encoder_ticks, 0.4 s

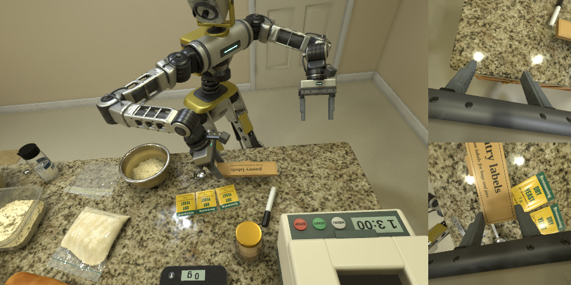R joints 72 88 -67 110 -82 76 -21, 408 -382 63, 25 23 -94, 67 -74 0, 52. L joints 75 20 -63 94 -116 74 19, 536 -36 117, 42 -48 -77, -75 -67 1, 77. Torso joints 395. Camera 826 -698 686, -58 43 -69, 69 72 -12
2867,3044,1282,3296,1112,2912,1813,52,2901,2271,1333,3113,724,2894,2264,77,395

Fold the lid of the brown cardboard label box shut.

2842,3103,1289,3144,1179,2930,1601,49,2901,2271,1332,3113,723,2893,2264,77,395
